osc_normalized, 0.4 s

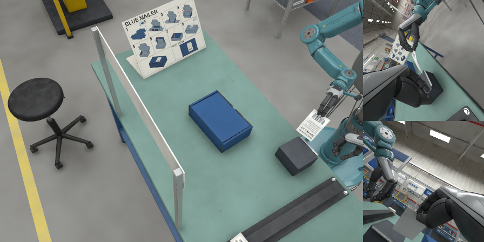R 471 -23 185, 76 33 -56, 57 6 82, 0, tips 16 40 123, 22 50 124, 5 52 124. L 513 144 147, 31 3 -95, -11 99 0, 6, tips 15 -37 125, 21 -58 126, 4 -57 125. Base. Camera 1300 308 1135, -27 -49 -83, -88 47 0

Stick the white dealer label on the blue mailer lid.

[0.005, -0.003, -0.001, 0.000, 0.000, 0.000, 1.00, 0.000, 0.000, 0.000, 0.000, 0.000, 0.000, 0.000, 0.000, 0.000, 0.000, 0.000, 0.000, 0.000, 0.000, 0.000, 0.88, 0.000, 0.000, 0.000, 0.000, 0.000, 0.000, 0.000, 0.000, 0.000, 0.008, -0.007, 0.000]
